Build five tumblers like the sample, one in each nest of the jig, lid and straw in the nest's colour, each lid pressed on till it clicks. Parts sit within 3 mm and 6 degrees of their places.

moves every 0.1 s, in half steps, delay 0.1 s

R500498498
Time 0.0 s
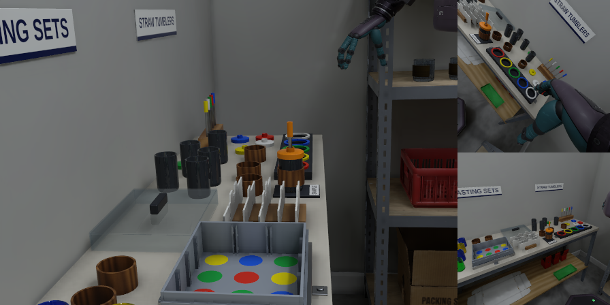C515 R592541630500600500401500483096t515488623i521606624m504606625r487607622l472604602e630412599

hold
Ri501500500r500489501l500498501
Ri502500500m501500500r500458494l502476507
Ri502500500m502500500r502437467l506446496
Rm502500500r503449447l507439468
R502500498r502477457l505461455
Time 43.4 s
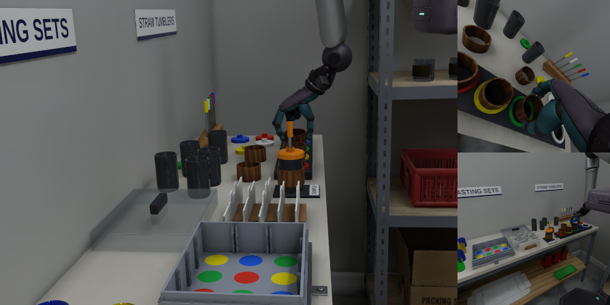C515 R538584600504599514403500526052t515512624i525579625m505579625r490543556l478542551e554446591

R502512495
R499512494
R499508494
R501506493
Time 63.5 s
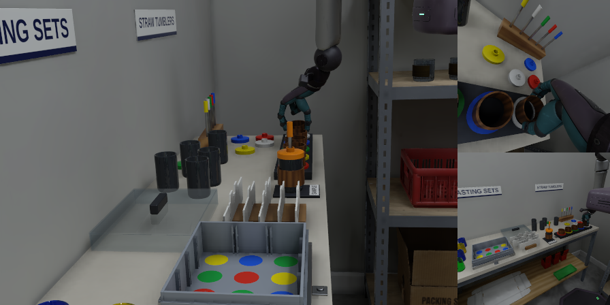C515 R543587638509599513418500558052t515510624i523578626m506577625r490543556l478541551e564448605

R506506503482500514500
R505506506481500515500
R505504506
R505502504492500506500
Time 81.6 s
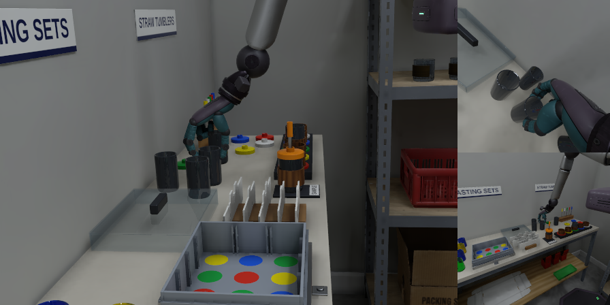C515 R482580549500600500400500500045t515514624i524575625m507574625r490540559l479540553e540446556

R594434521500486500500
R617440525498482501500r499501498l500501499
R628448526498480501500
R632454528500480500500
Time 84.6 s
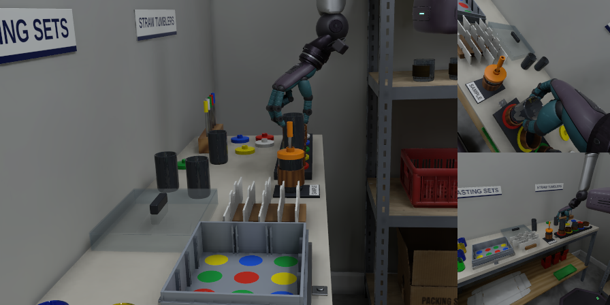C515 R532566559500600500403500475045t515514624i524575625m507574625r490543556l478541551e558427583

R501526502
R503534501
R503542501
R502546499
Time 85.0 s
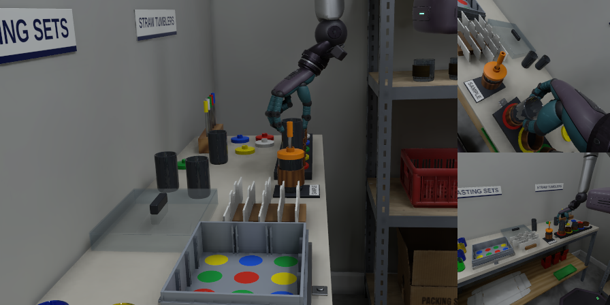C515 R531570560500600499403500475045t515514624i524575625m507574625r490543556l478541551e556431584

R500546500
R502542499
R503532501
R503524501
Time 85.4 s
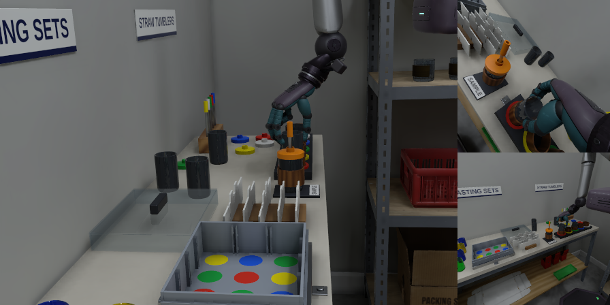C515 R531577560501600499403500475045t515514624i524575625m507574625r490543556l478541551e552439585

hold
hold
hold
hold
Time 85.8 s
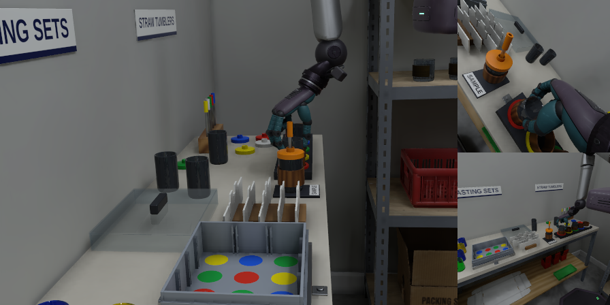C515 R531580560500600499403500475045t515514624i524575625m507574625r490543556l478541551e551443585

hold
Rt500509499i499495499m500495499
R502496499t501500500i500499500m500499500
R502494499t500498500i500502500m500502500
R502490499t500496500i500505500m500504500
R502476499t500491500i500512500m500513500r500499502l500499502
R498460496t500487500i500516500m500517500r500497503l500499504
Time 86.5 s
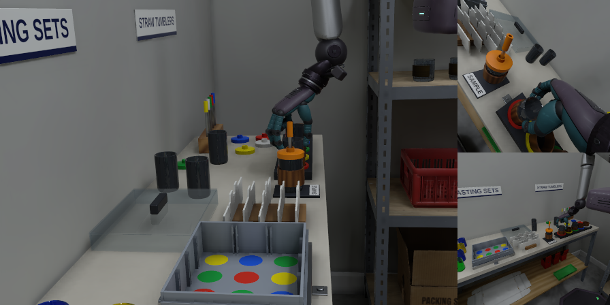C515 R531580560501600499403500475052t515511624i524578625m507577625r490543556l478541551e551442585

R474442484500502500500t500492500i500512500m500513500r500499505l500499503
R446434470500506500500t500497500i500505500r500499503l501499505
R413444450500508500500t500501500r500501504
R393462438500510500500r500499505l501499504
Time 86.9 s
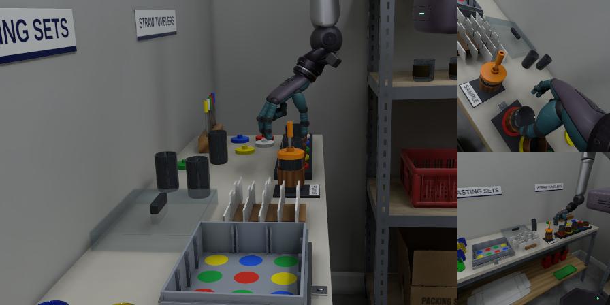C515 R526571557501600500403500476076t515501625i524592626m507592626r490541561l478540556e553434582

R382478429500510500500l500500502
R376486427500512500500r500499503l500500501
R374490428501512502500
R374492428501512502500
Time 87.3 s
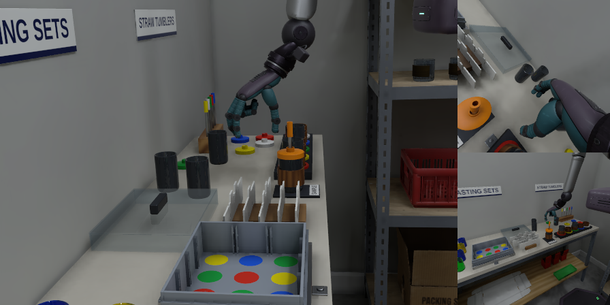C515 R507568546501600500402501482075t515502625i524592626m507592626r490540566l478539559e550430568

R376494427501512502500
R379498428499512503500
R390506436499510503500
R406516445
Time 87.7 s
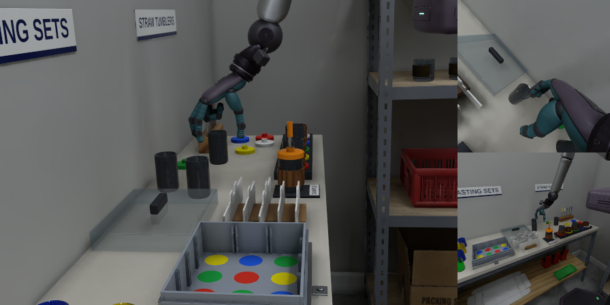C515 R487567534500600500401500489075t515502625i524592626m507592626r490540566l478539559e545433552

R435524462501504502500
R462528479501504502500
R485522492
hold
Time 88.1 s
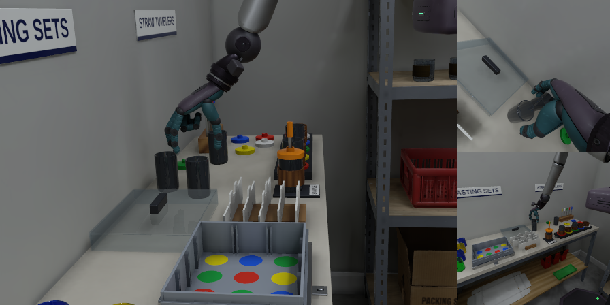C515 R476571528500600500400500491075t515502625i524592626m507592626r490540566l478539559e542440541

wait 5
R503498501
hold
hold
hold
R504506503t500504500i500496500m500495500
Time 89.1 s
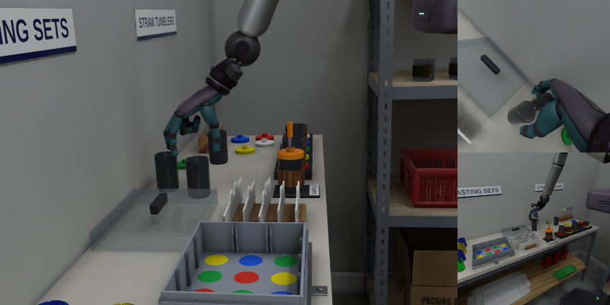C515 R476572528500600500400500492075t515502625i524592626m507592626r490540566l478539559e541441540

R504518503
R504530503t500504500i500496500m500495500
R502536504t500504500i500496500m500495500
R501536502t500504500i500496500m500495500
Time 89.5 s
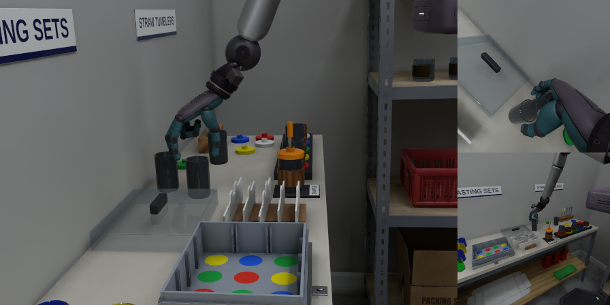C515 R476575528500600500400500492066t515506625i524587626m507587626r490540566l478539559e541443540

R503532501t500504500i500496500m500495500
R503524501t500504500i500496500m500495500
R503516501t500504500i500496500m500495500
Rt500504500i500495500m500495500
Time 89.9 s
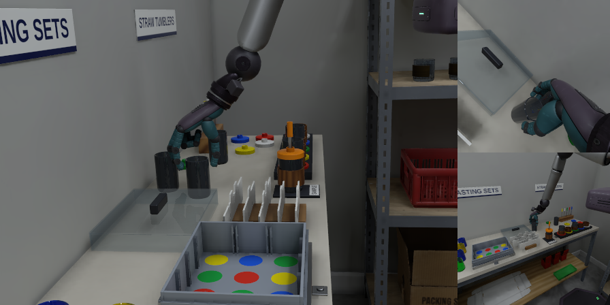C515 R476581528500600500400500492056t515510625i524582626m507580626r490540566l478539559e539448540

Rt500504500i500495500m500494500
Rt500504500i500495500m500494500
Rt500499500i500494500m500500499
Ri500494500
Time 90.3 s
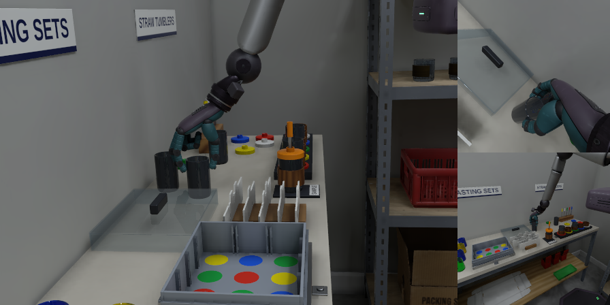C515 R476581528500600500400500492048t516513625i524576626m507576626r490540566l478539559e539449541

Ri500494500
Rt500508499i499497499m500496499
Rt501516498i499496499m500492499r500500497l500500498
Rt501521497i499493498m499490498l501500497
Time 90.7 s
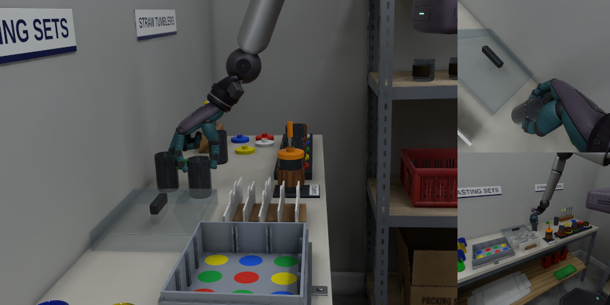C515 R476582528500600500400500492047t515512624i524573626m507575625r490540566l478539559e539449540

Rt501519497m499492498r500500497
Rt501519497i499490498m500491498r500500497l501501498
Rr500500497l501501498
R502486504r500500497l500500498
R505468504r500500497l500500498
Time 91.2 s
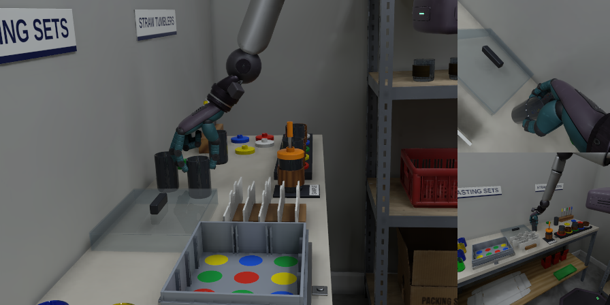C515 R476582528500600500400500492045t515514624i524573625m506574625r490540561l479540555e539449540

R516442514
R535418529500502500500r500501498l500501498
R557408549
R578414568500504500500
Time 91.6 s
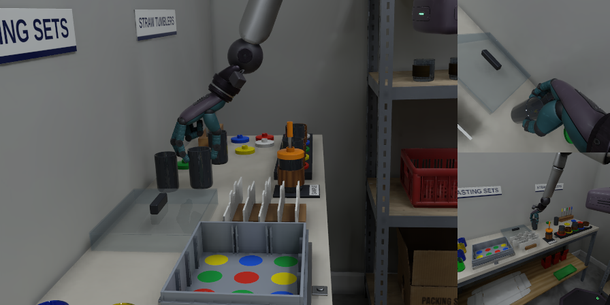C515 R478575530499600500400499492045t515514624i524573625m507575625r490540558l479540553e541442542

R593428578r499501498l500501498
R600442583499504498500
R603452586499504498500
R604460588499504498500r500502499
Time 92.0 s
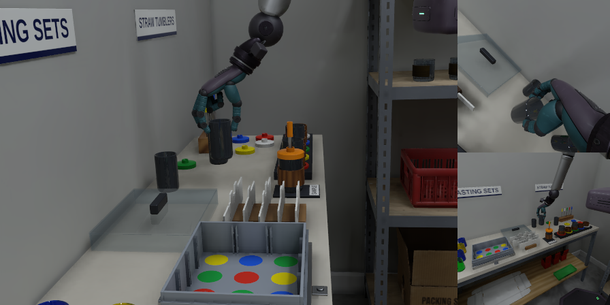C515 R491562541499600500400499494045t515514624i524573625m507575625r490541556l478542551e548428553

R605466589500504500500
R608470590500504500500
R608476590500504500500
R610482589500504500500e562476596
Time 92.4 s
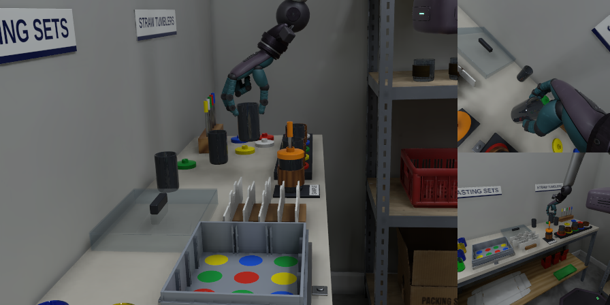C515 R507556555499600500400499496045t515514624i524573625m507575625r490543556l478542551e556420566

R608492590499504498500e562488598
R608504590e558502598
R596524581498504501500e542520589
R579544565e518542578
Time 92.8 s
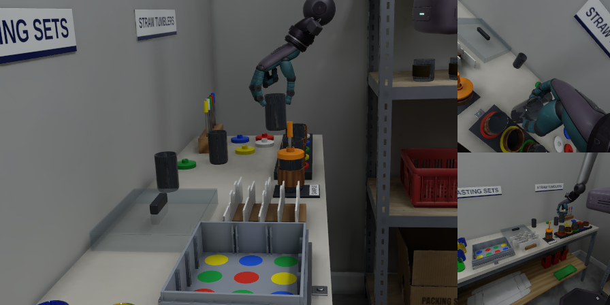C515 R524555570500600500400500499045t515514624i524573625m507575625r490543556l478542551e566416581

R556554543e501554563
R533552524e487552540
R517540511e484540522
R506522503502500499500e489522508
